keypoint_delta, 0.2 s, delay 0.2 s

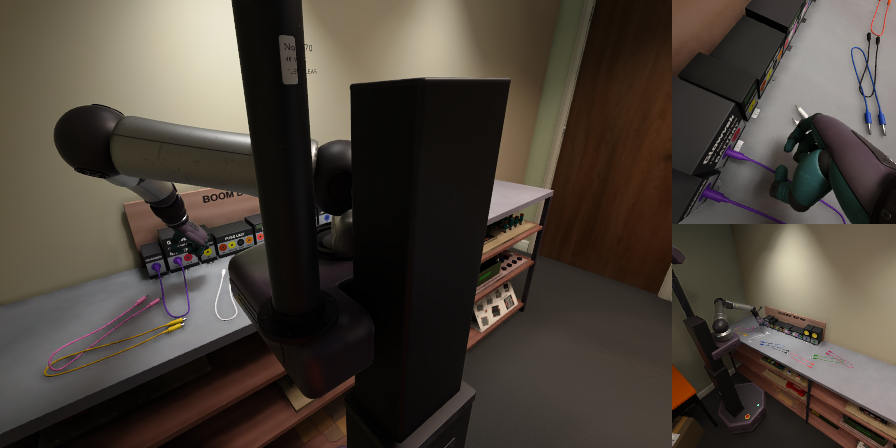R -465 426 825, -46 89 4, 76 37 52, 10, tips 17 29 106, 18 65 108, 7 44 74, -10 40 66, -21 39 59. Base. Camera 515, -1 38 92, 100 3 0

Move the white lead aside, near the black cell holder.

R564487392524514520532505529t499500500i500500500m500500500r500500500l500500500 B500500500
